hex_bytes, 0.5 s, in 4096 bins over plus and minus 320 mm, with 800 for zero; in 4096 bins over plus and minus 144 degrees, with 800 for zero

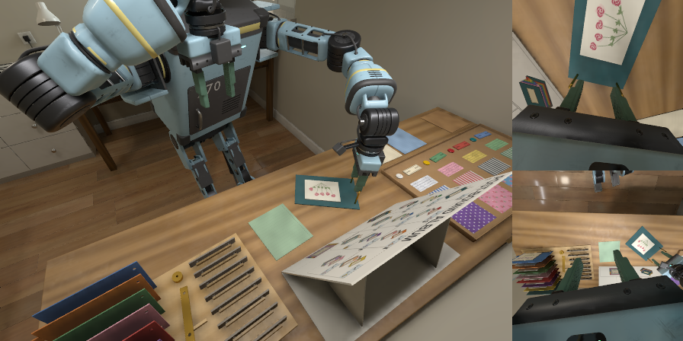R -89 232 480, 0 100 0, 74 0 67, 56. L 291 541 514, 0 100 -1, 14 1 99, 50. Base. Camera 600, -2 69 73, 100 3 0

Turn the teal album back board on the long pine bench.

7FF8007FD800800800B537FF80081580080080057C800800800
